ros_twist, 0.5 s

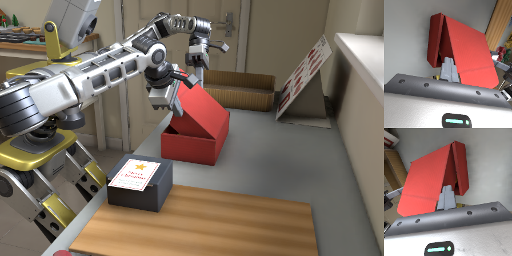R 441 -83 151, 14 53 -84, 5 -85 -52, 0. L 430 155 151, 19 -51 -84, 3 -85 53, 0. Base. Camera 732 -891 480, -27 87 -40, 95 31 2

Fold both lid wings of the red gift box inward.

right_twist: {linear: {x: 0.024, y: -0.010, z: 0.035}, angular: {x: 0.03, y: 0.02, z: 0.05}}
right_gripper: {position: 0.000}
left_twist: {linear: {x: 0.021, y: 0.012, z: 0.035}, angular: {x: -0.03, y: 0.02, z: -0.05}}
left_gripper: {position: 0.000}
cmd_vel: {linear: {x: 0.000, y: 0.000}, angular: {z: 0.000}}
